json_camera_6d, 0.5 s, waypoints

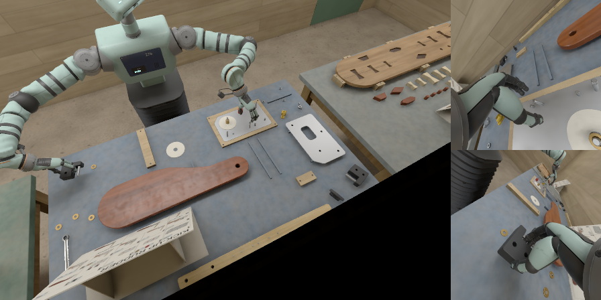R -652 85 861, 2 52 86, 97 -21 10, 40, tips 13 13 104, 17 65 105, 3 65 105. L 100 -156 974, 3 52 86, -76 -54 35, 55, tips 13 -5 105, 18 -73 106, 3 -73 106. Base. Camera 845, -3 -52 -85
{"right": {"position": [-0.652, 0.085, 0.861], "rotation": [-0.232, -0.829, 0.509, 0.973, -0.210, 0.100], "gripper": 0.040, "thumb": [0.013, 0.013, 0.104], "index": [0.017, 0.065, 0.105], "middle": [0.003, 0.065, 0.105]}, "left": {"position": [0.100, -0.156, 0.974], "rotation": [-0.645, 0.664, -0.377, -0.763, -0.542, 0.352], "gripper": 0.055, "thumb": [0.013, -0.005, 0.105], "index": [0.018, -0.073, 0.106], "middle": [0.003, -0.073, 0.106]}, "base": [0.000, 0.000, 0.000]}

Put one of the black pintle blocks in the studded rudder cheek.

{"right": {"position": [-0.651, 0.084, 0.859], "rotation": [-0.222, -0.832, 0.509, 0.975, -0.203, 0.093], "gripper": 0.026, "thumb": [0.014, 0.034, 0.100], "index": [0.017, 0.051, 0.102], "middle": [0.003, 0.057, 0.103]}, "left": {"position": [0.102, -0.158, 0.975], "rotation": [-0.645, 0.663, -0.380, -0.763, -0.542, 0.351], "gripper": 0.055, "thumb": [0.013, -0.005, 0.105], "index": [0.018, -0.073, 0.106], "middle": [0.004, -0.073, 0.105]}, "base": [0.051, 0.137, -0.076]}
